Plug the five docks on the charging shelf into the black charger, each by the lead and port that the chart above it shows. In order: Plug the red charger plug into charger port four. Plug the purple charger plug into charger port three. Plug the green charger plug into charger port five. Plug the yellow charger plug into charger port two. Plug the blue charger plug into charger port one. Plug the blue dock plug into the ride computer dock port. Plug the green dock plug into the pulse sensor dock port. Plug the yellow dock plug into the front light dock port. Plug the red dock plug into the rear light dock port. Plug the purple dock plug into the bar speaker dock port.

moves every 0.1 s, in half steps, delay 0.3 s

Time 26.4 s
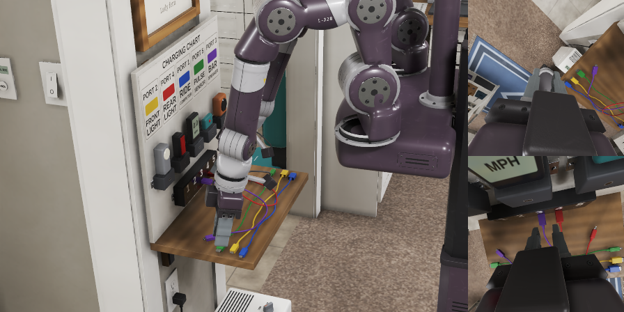C527 R482718667455588517537500593027e547605659 L482715578480598496480500598027e522592579

R595474551495506488500 L507506532496468511500
R593480559496506486500 L506504531495468513500e469522554
R589486566496506486500 L505504528492468514500e473524556
R579488572496506491500 L505504528491470516500
R568490580497506494500 L505506528491470516500
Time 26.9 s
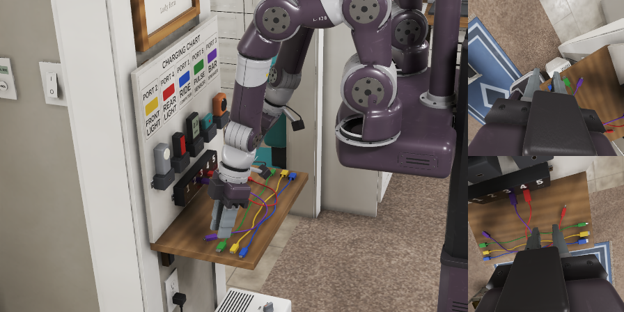C527 R506710679466593515541500591027e561593668 L481717588473595485450500586027e524595590

R558484584498506496500 L505508528490470513500
R555484589499506497500 L505514528490468510500
R553490590501506498500 L504520530491468508500
R553494592501508498500 L503526531493468508500
R557496594502508497500 L505534532495466504500
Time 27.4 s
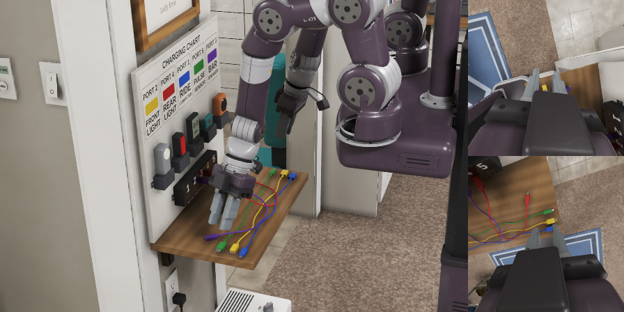C527 R526711700476597511546501589027e571590680 L481719596469589466426500567027e523601604

R559500591500506496500 L506542533499466502500
R563504584498504495500e466500596 L505548532500468500500
R557504566501504494500e464502588 L506540526502474501500
R542504547502504497500e465504570 L506528517502480501500
R531506518e463506553 L506516506
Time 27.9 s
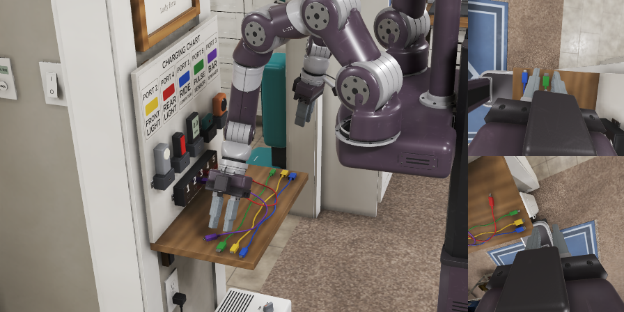C527 R542713723482598507550503586027e575592695 L480729607480586453408500540027e516613617

hold
hold
hold
L500512496500504500500
L500524496500506500500
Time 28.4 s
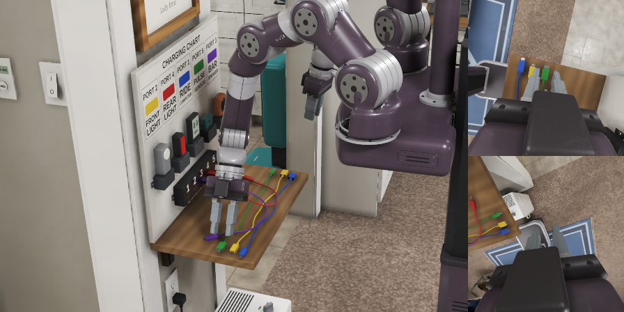C527 R546713730484598508552501586027e576591701 L481733609484586452405500531027e515617620

L503526495499506502500
L503524495
L505518496
L505512496502500501500
hold
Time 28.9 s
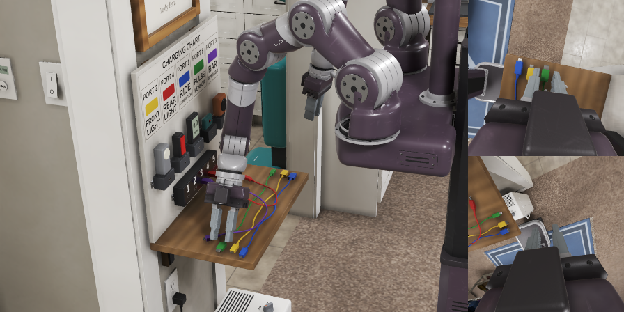C527 R546713730484598508552501586027e576591701 L480738609482586452406500535027e515621620

L502504497
hold
L503500495502500501473
hold
L505500496499500502500
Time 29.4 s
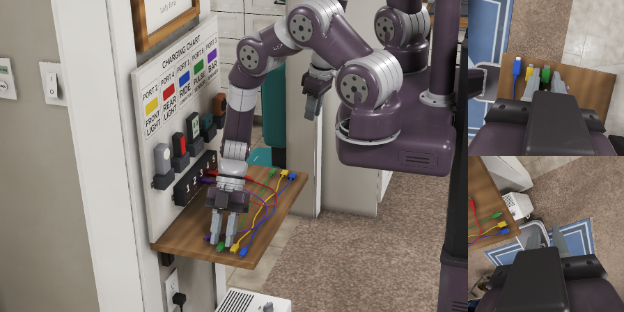C527 R546713730484598508552501586027e576591701 L480740609482586453406500535027e514624620

hold
hold
hold
L502480497500508500500
L499460497500516500500
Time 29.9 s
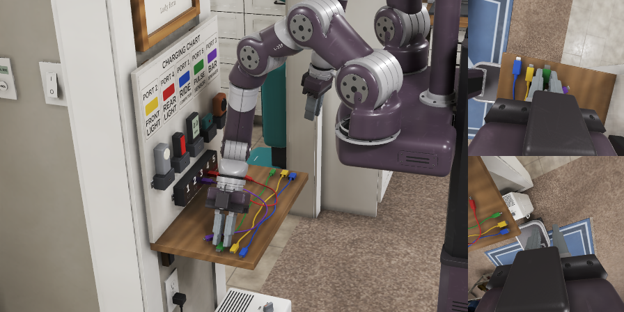C527 R546713730484598508552501586027e576591701 L481740609482586453406499534016e515624620

R510500494500500500500 L498448496500524500500
L498440496500532500500
L498442496500534500500e506466485
Re462506527 L498448496497534501500e503472486
L499454497497536501500
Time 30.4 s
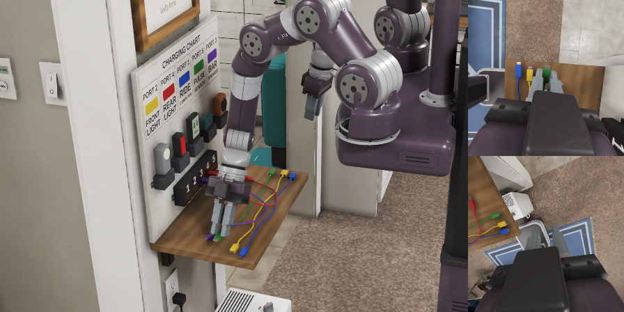C527 R546713730484598508552501586027e575591701 L480729610474587458414499551016e518613618

L500456500500536500500
L502462508500534500500
L504468518499534502500
L506476533499536502500
L509484549500536500500
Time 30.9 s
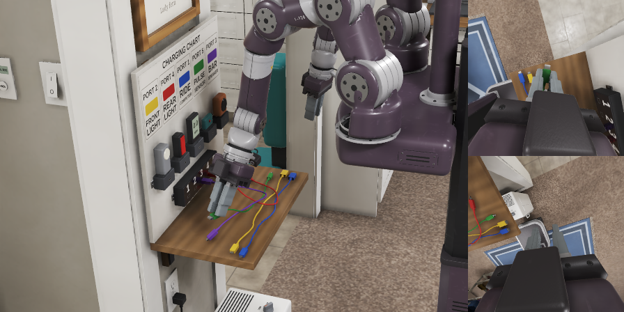C527 R546713730484598508552501586027e575591701 L478717611461587469437499577016e525601612

R507502495 L513492562500536500500
L514498577500536500500
L517504588501536498500
L518508595501534498500
L518512598502534501500
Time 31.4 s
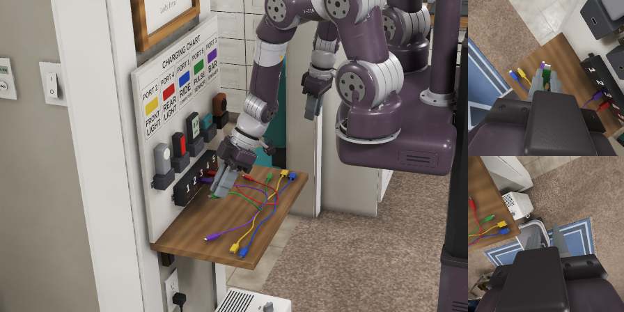C527 R546713730484598508552501586027e575591701 L480712627452586483467500594016e531598616

L519514600503534499500
L520516599501534498500e486540549
L520518594501532498500
L516520589503532499500
L513522583503532499500
